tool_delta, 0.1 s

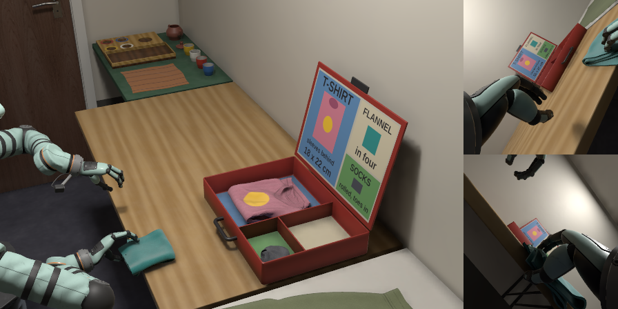R -308 1099 1343, 80 51 33, 41 -85 32, 48, tips 13 9 104, 17 69 105, 3 71 105. L -370 1005 1521, 47 86 19, -88 47 1, 22, tips 13 -22 104, 18 -57 106, 3 -57 105. Base. Camera 1882, -1 51 86, 100 2 0

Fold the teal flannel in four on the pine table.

R499500497500500500491t500503500i500495500m500495500 L500500500500500500501t500501500m500499500 B500500500
